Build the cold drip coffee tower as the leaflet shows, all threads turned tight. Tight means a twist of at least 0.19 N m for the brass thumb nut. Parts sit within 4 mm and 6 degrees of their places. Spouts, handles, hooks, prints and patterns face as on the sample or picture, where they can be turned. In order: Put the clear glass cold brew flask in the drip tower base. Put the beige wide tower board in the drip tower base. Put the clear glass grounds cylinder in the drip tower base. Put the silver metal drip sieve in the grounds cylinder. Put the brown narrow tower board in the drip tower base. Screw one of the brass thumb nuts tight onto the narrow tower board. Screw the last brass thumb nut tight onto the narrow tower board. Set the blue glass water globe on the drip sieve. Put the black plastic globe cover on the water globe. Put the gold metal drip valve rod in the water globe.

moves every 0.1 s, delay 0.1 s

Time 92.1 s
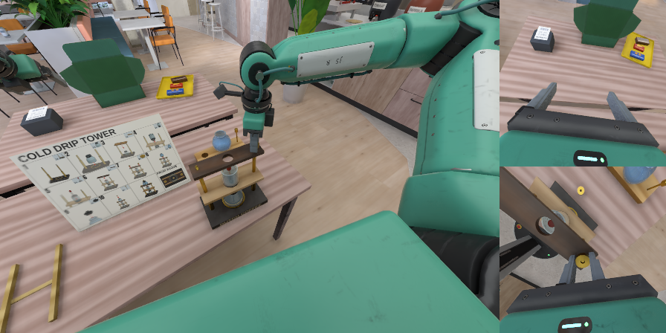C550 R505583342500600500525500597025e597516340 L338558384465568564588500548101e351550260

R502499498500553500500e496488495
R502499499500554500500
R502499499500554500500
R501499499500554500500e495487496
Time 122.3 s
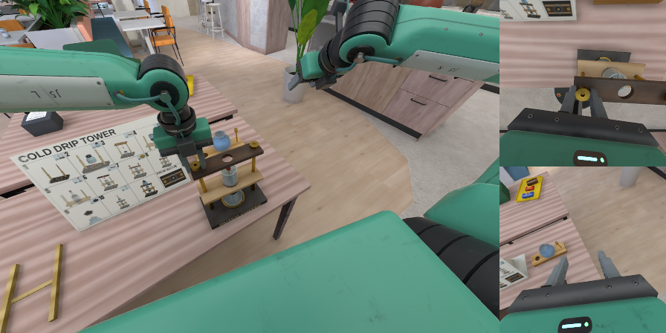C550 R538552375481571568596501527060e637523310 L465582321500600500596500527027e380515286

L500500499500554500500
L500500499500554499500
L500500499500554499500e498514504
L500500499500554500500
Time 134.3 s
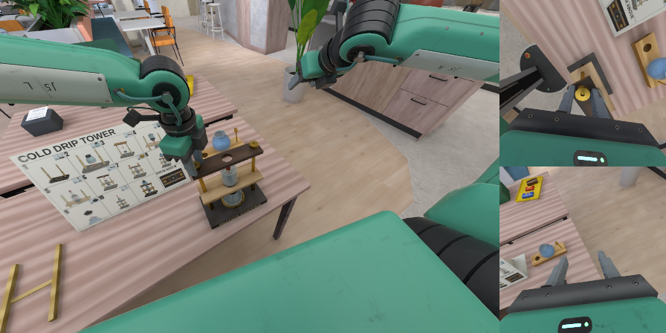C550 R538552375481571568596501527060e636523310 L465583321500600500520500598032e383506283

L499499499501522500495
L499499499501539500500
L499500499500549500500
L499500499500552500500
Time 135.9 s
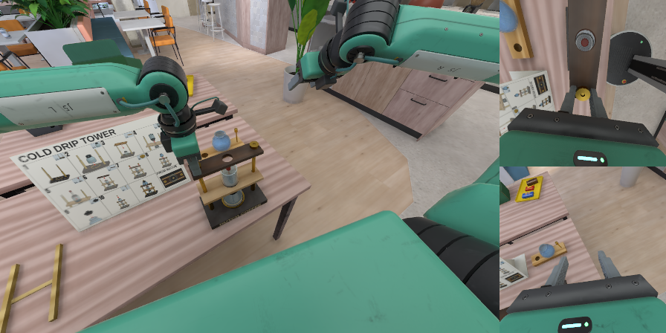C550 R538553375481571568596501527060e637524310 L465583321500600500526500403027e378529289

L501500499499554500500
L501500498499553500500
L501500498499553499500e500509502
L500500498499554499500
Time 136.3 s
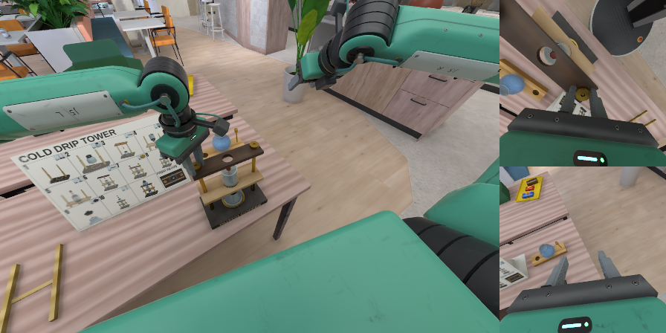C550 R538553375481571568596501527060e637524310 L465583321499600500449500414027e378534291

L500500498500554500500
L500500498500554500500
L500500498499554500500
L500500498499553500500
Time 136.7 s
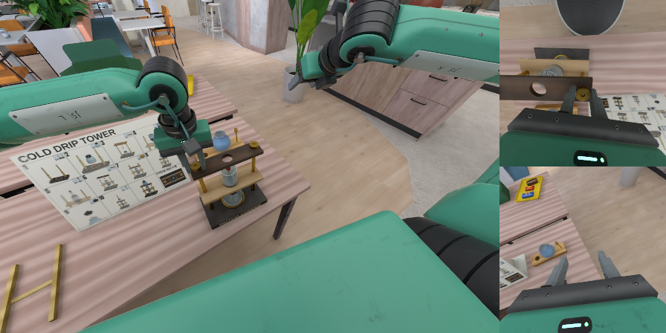C550 R538553374481571568596501527060e637523310 L465583321500600500403500477027e378538292

L500500498500554500500e501508502
L500500498500554500500
L500500498500554500500
L500500498500550500500
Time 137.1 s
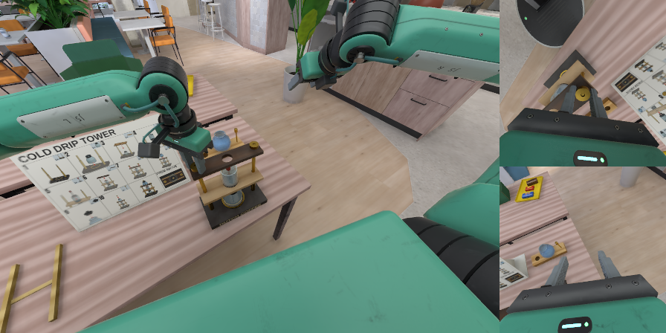C550 R538553374481571568596501526060e637523310 L465583321500600500415499553027e378542293

L500500498500532500500
L500500498500512500500
hold
hold
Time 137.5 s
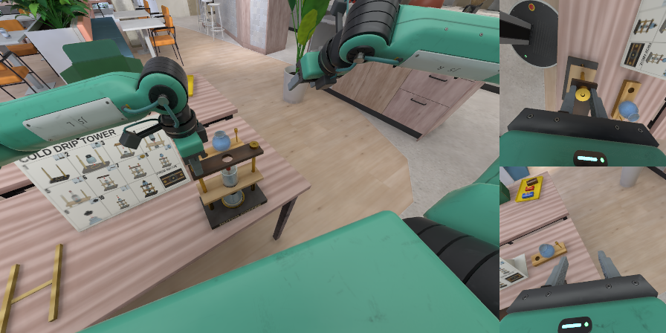C550 R538553374481571568596501527060e637523310 L465583321500600501449499586027e378544293

L499500498500477500510
L499500498500454500500e499491498
L499500498500444500500
L500500499500445500500
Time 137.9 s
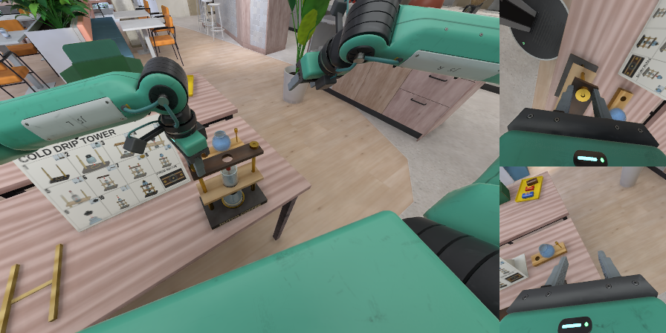C550 R538553374481571568596501527060e637523310 L465583321500600500425500566037e378543293

L500500500500445500500
L499500500500444500500e500490498
L499500500501445500500
L499500500501445500500
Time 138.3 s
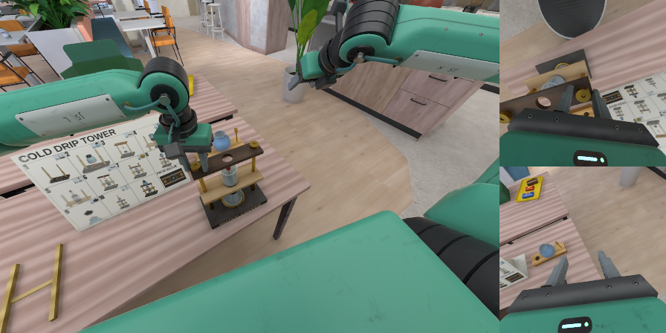C550 R538552375481571568596501526060e637523310 L465583321500600499401500490037e378539292

L499500499500444500500
L499500499500444500500e500488497
L499500499501445500500
L498500499501445501500
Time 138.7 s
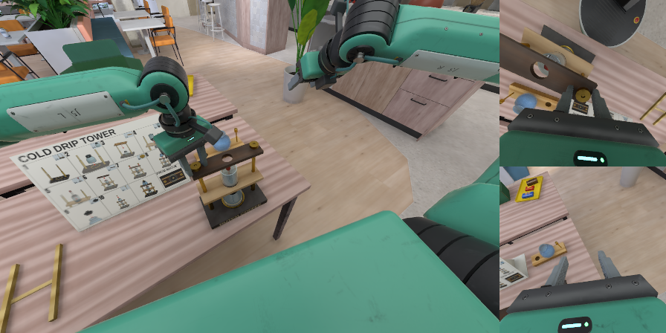C550 R538552375481571568596501526060e637523310 L466583321500600499439499420037e378534291

L498500499500444500500
L499499499500445500500
L499499499500445500500e501487497
L499499498500444500500
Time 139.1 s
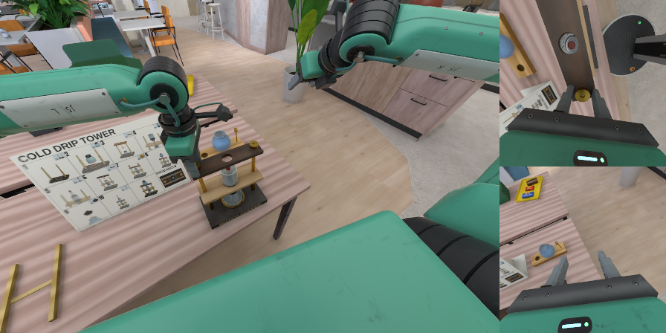C550 R538552375481571568596501527060e636523310 L465583321500600499516499401037e378530290

L499499498501445500500
L499499498501445500500e502487496
L500499499500444500500
L500499499500449500495
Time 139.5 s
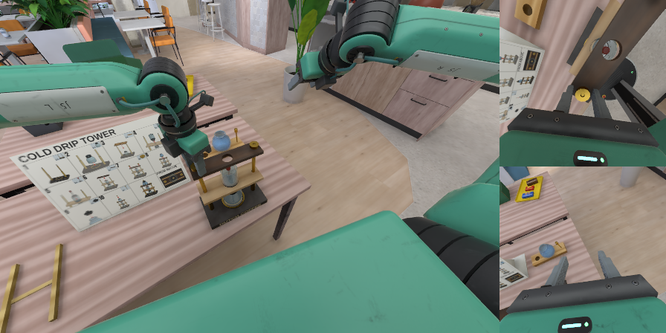C550 R538553375481571568596501527060e637523310 L465583321500600500583500445037e379524288

L500499499500469500500
L499500498500490500495
L499500499501501500500
L500500499501503500495
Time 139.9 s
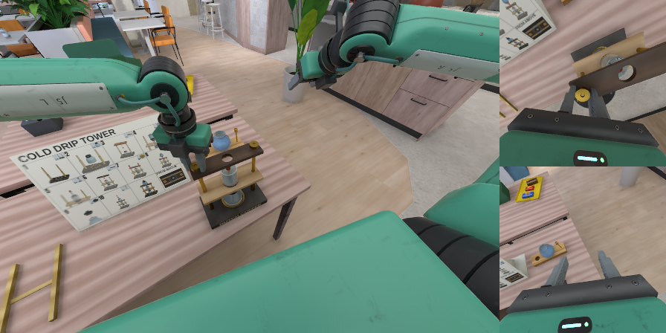C550 R538552375481571568596501526060e637523310 L465583321500600499599500490027e379520287

L500500498500503500500
L500500498500505500500
L500500498500516500500
L500500498500528500500e499506502
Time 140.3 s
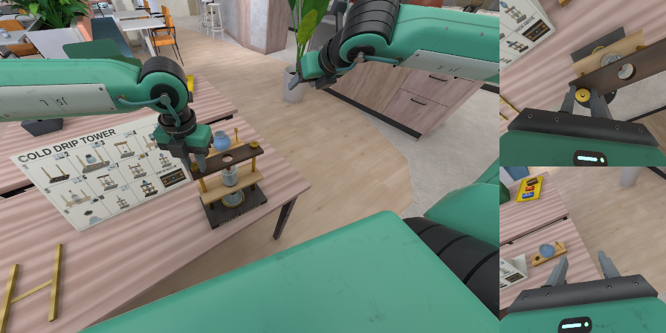C550 R538552375481571568596501527060e637523310 L465583321500600500599500485027e379521287

L500500498500536500500
L500500498500540500500
L500500498499541500500
L500500498499541500500
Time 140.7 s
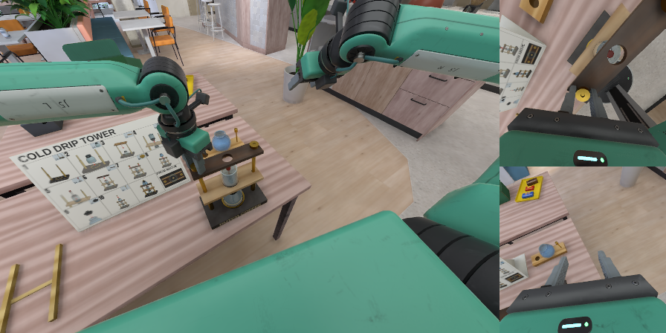C550 R538552375481571568596501527060e637523310 L465583321500600500580500440027e379524288

L500500498500536500500
L500500498500529499500e499505501
L500500499500517499500
hold
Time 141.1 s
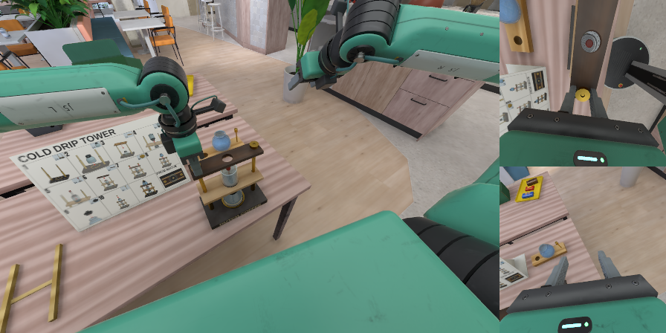C550 R538552374481571568596501527060e637523310 L465583321500600500541500409027e378527289

hold
hold
L500500498500522500500
L500500498500540500500
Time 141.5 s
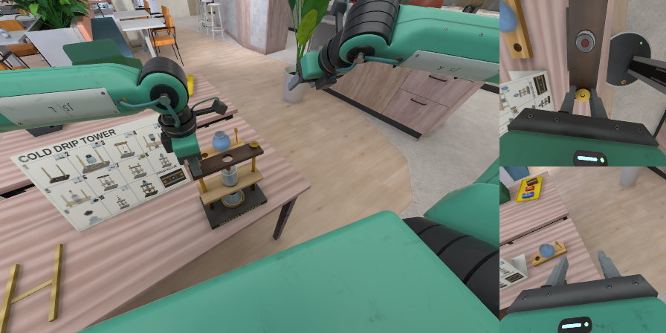C550 R538553375481571568596501526060e637524310 L465583321500600500536500407027e378527289

L499500498499531500500
L499500498500512500505
hold
L500500499500500500505
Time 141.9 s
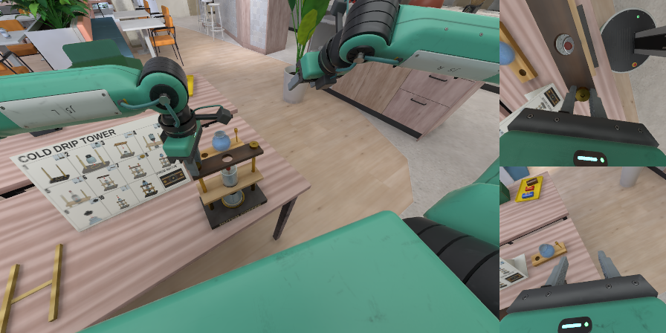C550 R538553375481571568596501526060e637523310 L465583321500600500498500400025e378530290

hold
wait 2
L499500499500477500512
L499500499500454500500
L499500499500445500500e500487496
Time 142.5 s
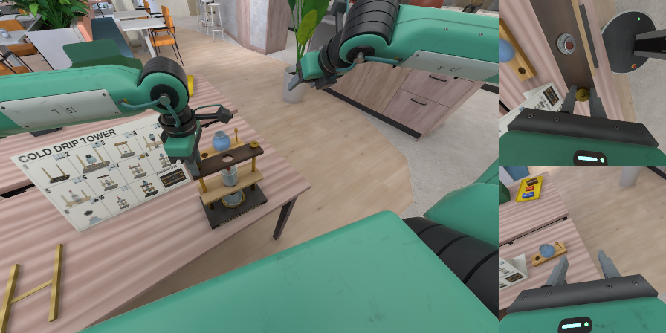C550 R538553375481571568596501527060e637523310 L465583321500600500510500400031e378530290

L499500499500448500494
L498500498500468500500
L499500498500490500494
L499500498500500500500
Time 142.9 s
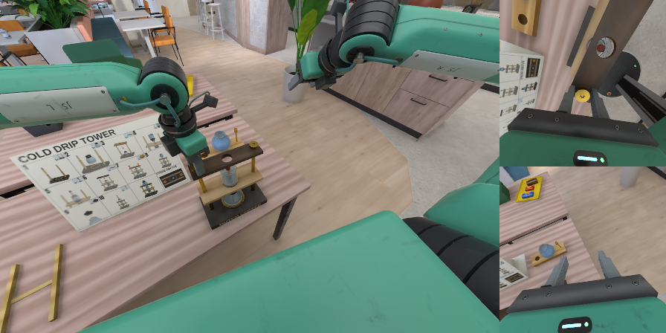C550 R538553375481571568596501526060e636523310 L465584321500600500570500428031e378525289

L500500498500503500494
L500500498500504500500
L500500498500506500500
L500500498500518500500
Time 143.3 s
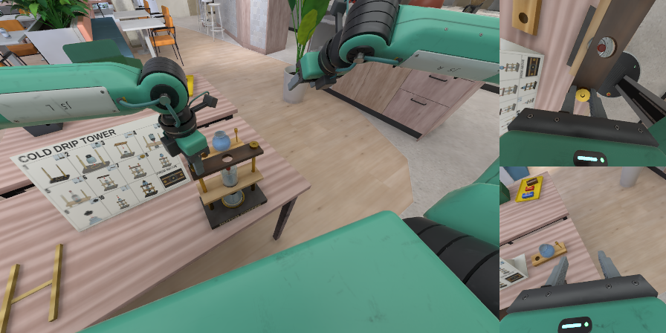C550 R538553375481571568596501527060e637523310 L465584321500600500569500428025e378525289

L500500498500530500494
L499500498500523500500
L499500498500510500500
hold
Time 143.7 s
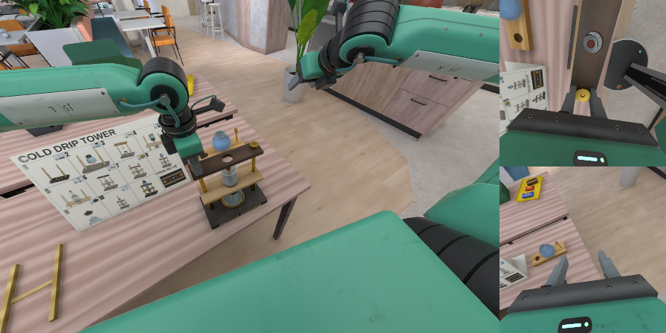C550 R538553375481571568596501527060e637523310 L465584321500600500546500411025e378527289

hold
L500500498500522500500
L500500498500540500500
L499500498500532500500
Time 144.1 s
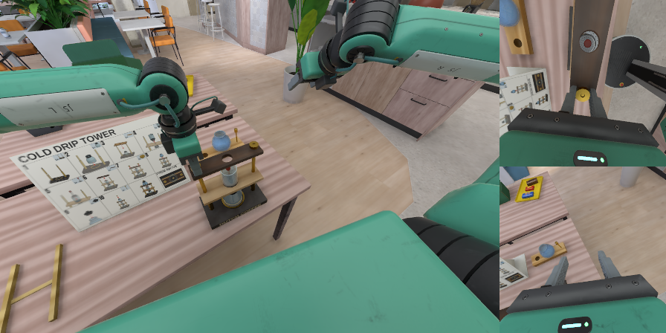C550 R538553375481571568596501526060e637523310 L465584321500600500534500406026e378529289

L499500498500513500504
hold
hold
hold
hold
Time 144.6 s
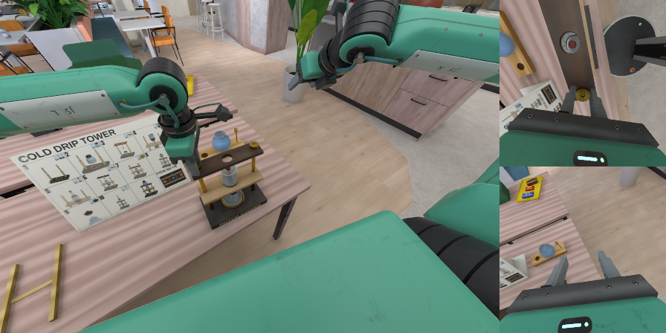C550 R538553375481571568596501526060e637523310 L465584321500600500508500400026e378531290

L500500498500502500512
hold
hold
hold
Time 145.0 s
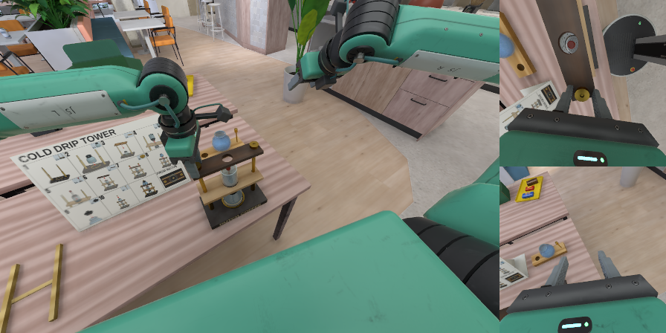C550 R538553375481571568596501527060e637523310 L465584321500600500507500400038e378531290

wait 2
R488506502500497500514 L495486499500499500500e498490495
R476514505500494500500 L488474498500497499500
R465522508501492500500 L471475496501492496500
R459526510501491500500 L455485493502488494500
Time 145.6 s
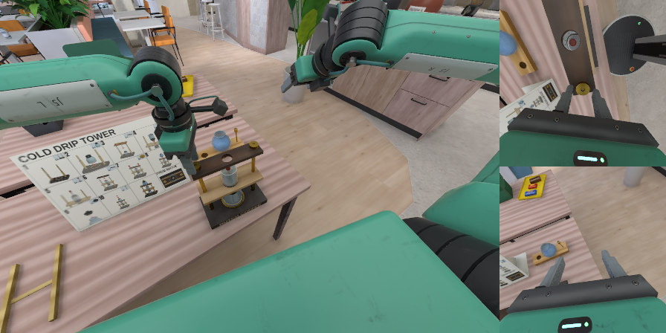C550 R534556376478571567595501530074e634522313 L463578321500600500508500400038e376527287

R455527510501490500500 L446499491503486493500
R456527510501490500500e469493528 L446510490504486494506
R458528510500490500500e466495528 L448514490505486494500
R459529511500490500500e466499528 L449515491506487495500
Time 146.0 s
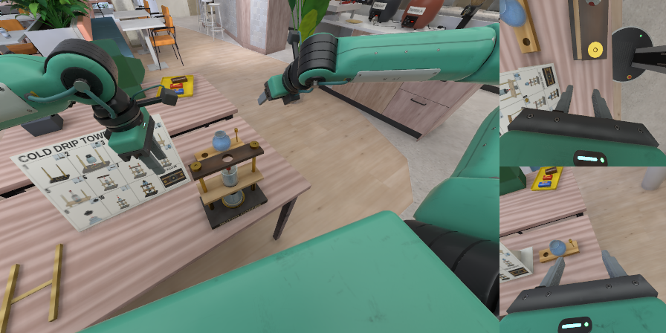C550 R516567381469570564590500543074e623519324 L443577318509599505527503404044e358532268

R458529511501490501500e466503527 L448516491506487495500
R458529511501490501500e466505526 L447516491505486495500
R459530511501490500500e464509526 L447515491505486494500
R460530511501490500500e466511524 L448515491505487495500
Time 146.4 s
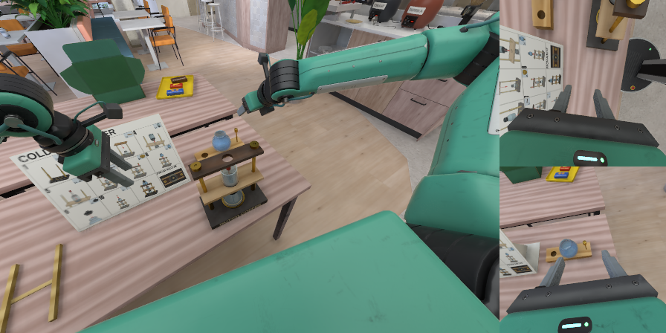C550 R498580386460570559583500556074e608519335 L421584314515597516547507412044e345542243

R461531510501490501500e465513522 L447515492506486495500
R462532510501490501500 L447515492506486495500
R463532510501490500500 L448515491505487495500
R466532510500491500500 L448515491505486495500
